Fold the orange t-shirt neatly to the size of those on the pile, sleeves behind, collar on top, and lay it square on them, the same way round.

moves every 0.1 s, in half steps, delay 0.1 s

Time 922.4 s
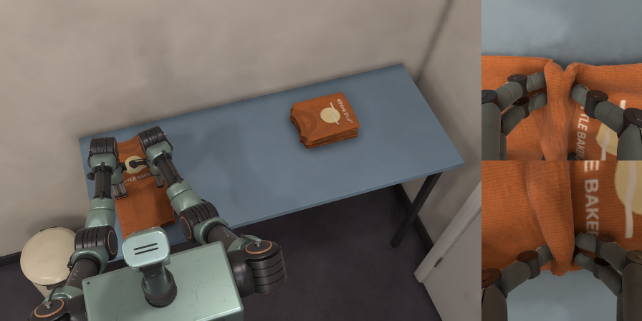C556 R429896500496600500472498596022t500482642i512521645m488521644e471841430 L399896491504600499471502596025t500520642i512478645m488478645e402838411

Rt500491503i500506502m500506502 Lt500511503i500492502m500492502
Rt500488503i500509502m500509502 Lt500509502i500492501m500493501
Rt500488502i500509502m500509502 Lt500507501i500494501m500495501
Rt500490501i500508501m500508501 Li500495501m500496501
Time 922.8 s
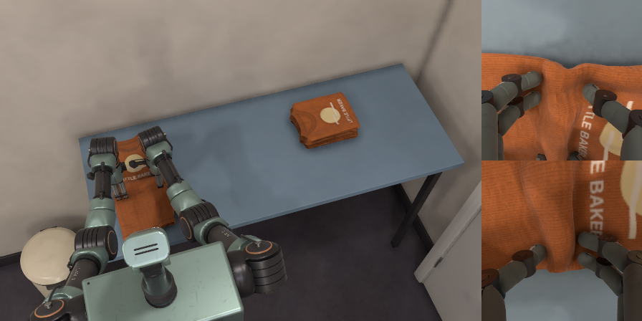C556 R429896500496600501472498596035t500474645i512526646m488526646e471841430 L399896491504600499471502596044t500532646i512470646m488470647e402837411

Rt500492500m500506500 L500502497
Ri500504500m500505500 Lt500501500i500499500m500499500
Ri500503500 Lt500494499i500504499m500504499
Rt500499500i500500499m500501500 Lt500489498i500508499m500509498
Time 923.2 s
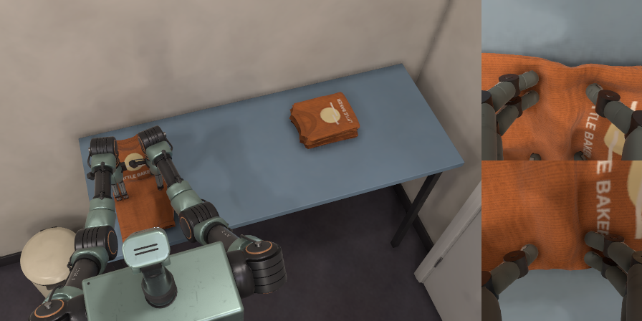C556 R429896500496600500472498596049t500466645i512532647m488532646e471841430 L399896491504600500471502596049t500534646i512468647m488468647e402837411

Rt500507499i500494499m500495499 Lt500485497i500511498m500511498
Rt500515497i500488498m500488498 Lt500490498
Rt500522494i500483496m500483496 Li500505500
Rt500515496i500487497m500487498 Lt500499501
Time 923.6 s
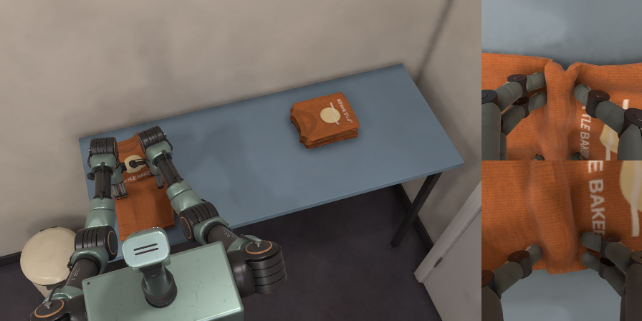C556 R429896500496600500472498596033t500475643i512525645m488525645e471841430 L399896491504600499471502596026t500521643i512478645m488478645e402838411

Rt500507499i500493499m500493499 Lt500501501m500501501
Rt500498502i500501501m500501501 Lt500503502i500499501m500499501
R500498497502500501500t500491504i500507503m500506503 Lt500505501i500497501m500497501
Rt500488504i500510503m500509503 Lt500506501i500495501m500495501
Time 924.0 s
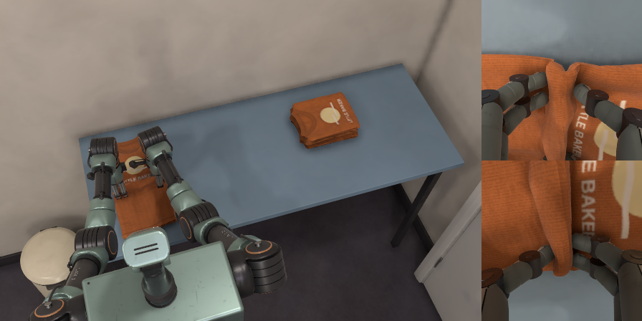C556 R429896500496600500472498596016t500484642i512517644m488517644e471841430 L399896491504600499471502596026t500522644i512479646m488479646e402838411

Rt500491503i500507502m500507502 Lt500504501i500497501m500497501
Rt500493502i500505502m500505502 Li500497501m500497501
Rt500497501i500502501m500502501 L500500497497500500500t500499501i500500501m500501501
R502502497t500505499i500496499m500496499 Lt500493498i500505499m500506499
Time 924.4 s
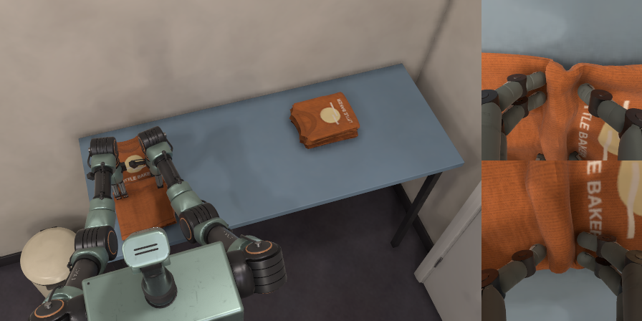C556 R429896500495600501472498596033t500475645i512524646m488524646e471841430 L399896491504600499471502596032t500525645i512476646m488476646e402838411

R502502497501500498500t500514496i500489497m500489497 Lt500484495i500512497m500513497
Rt500521492i500484495m500484495 Lt500476490i500519493m500519493
Rt500521491i500483494m500483494 Lt500480492i500517495m500517494
R500500497502500501500t500515494i500487496m500486496 Lt500487495
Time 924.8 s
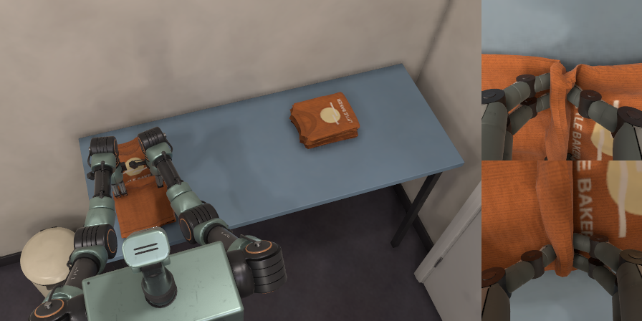C556 R429896500496600502472497596007t500490640i512513643m488513643e471842429 L399896491504600498471503596004t500510640i512488643m488488643e402837412

Lt500491497i500509498m500509498
Rt500510497
Rt500512496i500489497m500489497 L501498498498500499500t500489496i500511497m500511497
Rt500513494i500488496m500488496 L501500498t500486494i500513495m500513495
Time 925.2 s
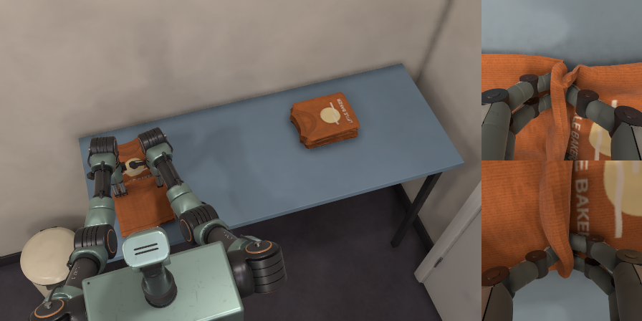C556 R429896500496600502472496596004t500491641i512512644m488511644e471842429 L399896491504600498471503596004t500510641i512489644m488489644e402837412

R501498498502500501500t500514493i500487495m500486495 Lt500485493m500514495
Rt500515493i500486495 Lt500484492i500514494
Lm500515494
Rm500486494
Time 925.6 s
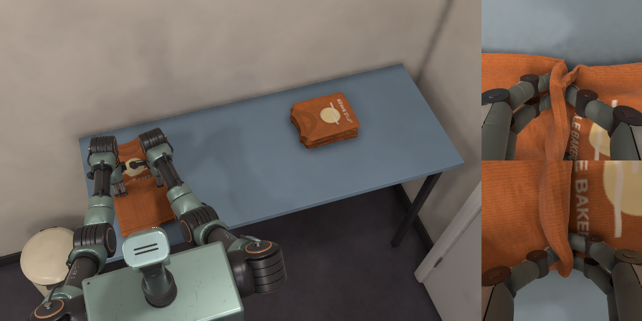C556 R429896500495600503472496596003t500491642i512511645m488511645e471843428 L399896491504600497471504596003t500510642i512489645m488489645e401836413

Rt500516492i500485494m500485494 Li500515494
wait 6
Rm500485493 L500498497
R500492497t500517491e499488504 L500490497e498486503
R500482497e499476504 L500482497e498474503
R501470498e501466506 L500470497e498464503
R502462497e501458506 L501460496e498458503
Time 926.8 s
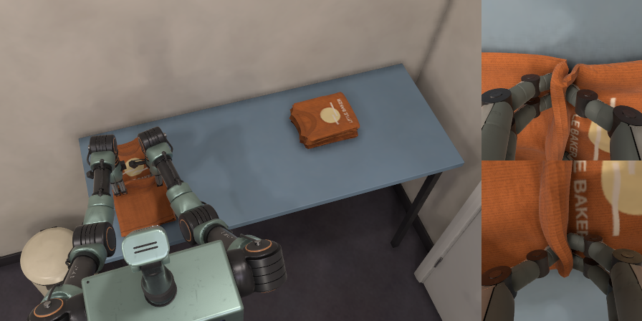C556 R429894500495600503472496596003t500491642i512511645m488511645e471841428 L399894491504600497471504596003t500510642i512490645m488489645e401834413

R502452497e501452506 L501452496e498450503
R502444497e499448504 L501446496e499446504
R500438497e498448506 L501440496e499448504
R500446497e498450506 L501446496e499450504
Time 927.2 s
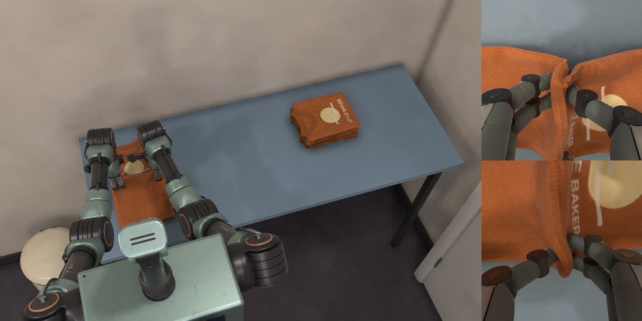C556 R429885500495600503472496596003t500491642i512511645m488511645e471832428 L399885491504600497471504596003t500510642i512490645m488489645e401825412

R501452498e501450506 L500452497e496448505
R502454497e501450506 L500454497e496448505
R501452498e501450506 L500452497e496448505
R500452497e501450506 L501452496e496450505
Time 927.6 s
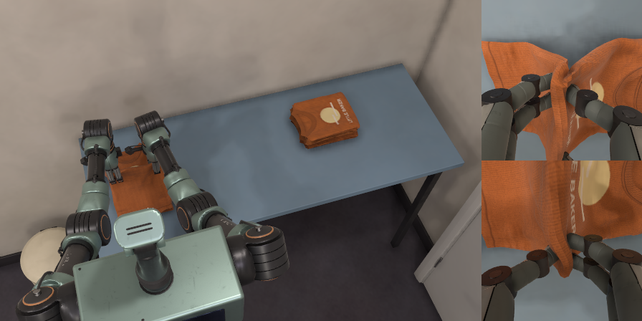C556 R429874500495600503472496596003t500491642i512511645m488511645e471822428 L399874491504600497471504596003t500510642i512490645m488489645e401815412

R500456497e501452506 L501456496e496450505
R501456496e501452506 L501454496e496450505
R502454497e501452506 L501454496e496448505
R501450498e501448506 L502450497e496446505
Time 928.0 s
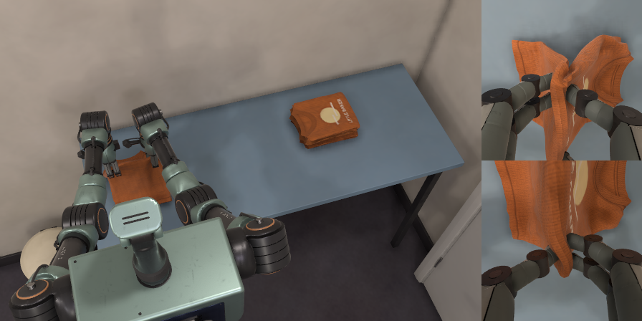C556 R429865500495600503472496596003t500491642i512511645m488511645e471813428 L399865491504600497471504596003t500510642i512490645m488489645e401806412

R501452498e501450506 L501452496e496448505
R502454497e501450506 L500452497e496448505
R501454496e501450506 L500454497e496448505
R500454497e501448506 L500454497e496446505
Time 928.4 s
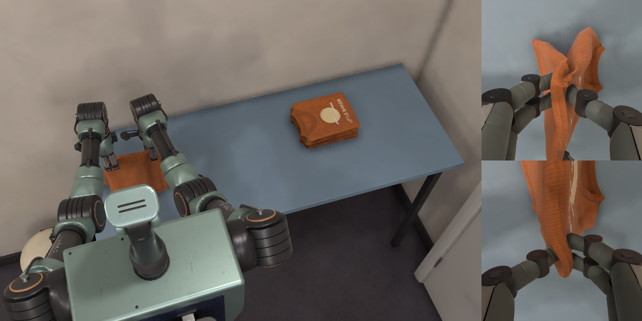C556 R429855500495600503472496596003t500491642i512511645m488511645e471803428 L399855491504600497471504596003t500510642i512490645m488489645e401797412

R500454497e501450506 L501454496e496448505
R502452497e501450506 L501454496e496450505
R502452497e501452506 L501452496e496450505
R502454497e501450506 L501452496e496448505
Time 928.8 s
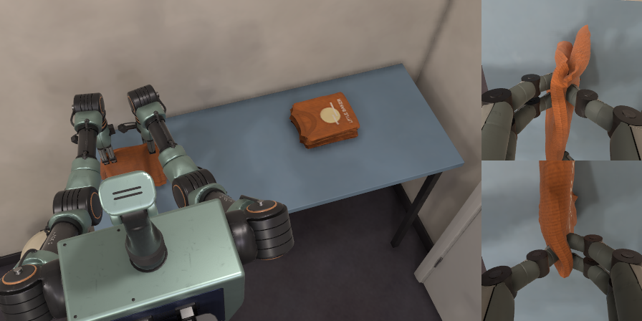C556 R429846500495600503472496596003t500491642i512511645m488511645e471794428 L399846491504600497471504596003t500510642i512490645m488489645e401787412

R501452496e501448506 L501452496e496446505
R501456496e501448506 L501456496e496446505
R500464497e502450507 L501464496e496448505
R501472498e502458507 L501472496e495456506
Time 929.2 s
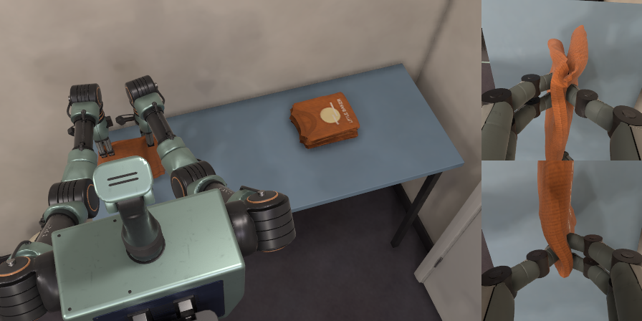C556 R429836500495600503472496596003t500491642i512511645m488511645e471784428 L399836491504600497472504596003t500510642i512490645m488489645e401777412

R502482497e501474506 L501482496e496472505
R502490497
hold
hold
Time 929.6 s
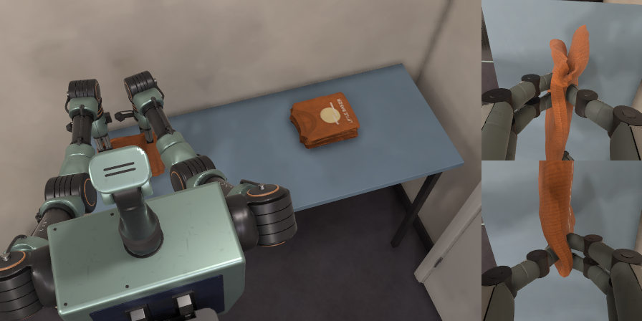C556 R429833500495600503472496596003t500491642i512511645m488511645e471779428 L399833491504600497471504596003t500510642i512490645m488489645e401772412

hold
hold
hold
hold
